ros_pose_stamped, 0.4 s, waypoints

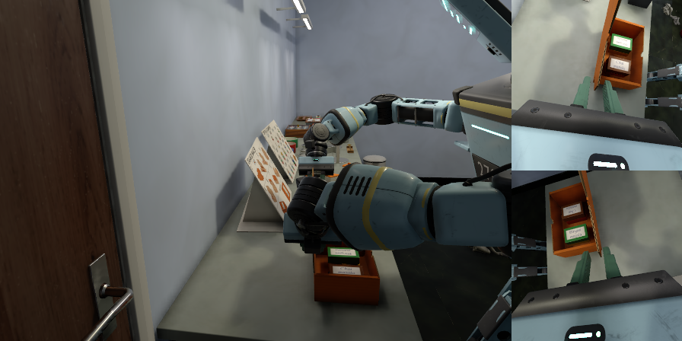R 523 -189 175, 2 66 -75, 100 -3 -1, 24. L 540 156 179, -2 -68 -73, -100 3 0, 24. Base. Camera 558 873 552, 14 -95 -27, -99 -13 -4
right_pose: {position: {x: 0.5229, y: -0.1894, z: 0.1753}, orientation: {x: -0.674, y: -0.648, z: -0.252, w: 0.250}}
right_gripper: {position: 0.0241}
left_pose: {position: {x: 0.5404, y: 0.1564, z: 0.1786}, orientation: {x: 0.648, y: -0.668, z: 0.254, w: 0.263}}
left_gripper: {position: 0.0239}
base: {forward: 0.0000, left: 0.0000, turn_left: 0.000}

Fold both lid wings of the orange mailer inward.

right_pose: {position: {x: 0.5220, y: -0.1727, z: 0.1586}, orientation: {x: -0.673, y: -0.648, z: -0.253, w: 0.249}}
right_gripper: {position: 0.0250}
left_pose: {position: {x: 0.5392, y: 0.1409, z: 0.1621}, orientation: {x: 0.648, y: -0.668, z: 0.255, w: 0.262}}
left_gripper: {position: 0.0249}
base: {forward: -0.0006, left: 0.0003, turn_left: 0.000}
